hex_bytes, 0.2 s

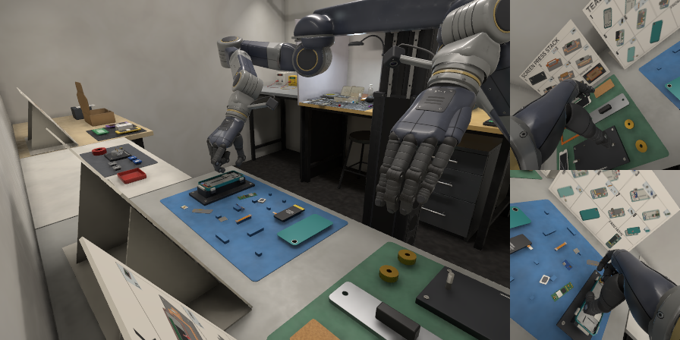R -83 302 748, 0 100 0, -61 0 -79, 30, tips 16 15 110, 16 77 108, 6 43 75, -10 40 66, -22 38 59. L 208 194 387, 0 100 0, 77 0 63, 96, tips 15 12 123, 21 -106 124, 4 -106 125, -13 -107 122, -28 -104 102. Base. Camera 386, -2 38 93, 100 5 0

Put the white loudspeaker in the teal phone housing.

96A79E80C7FE7FC6EDD4A80C85F7FD8017D28018008008008008008008008008007FC7FF802800800800000800800800800800800800800800800800800800800800800800800
